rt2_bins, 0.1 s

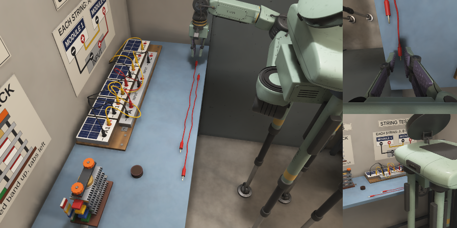R 505 -390 78, 0 3 -100, 99 -13 0, 20. Camera 499 699 806, 8 -67 -74, -99 -12 -1

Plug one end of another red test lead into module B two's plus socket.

0 128 128 125 127 128 132 212
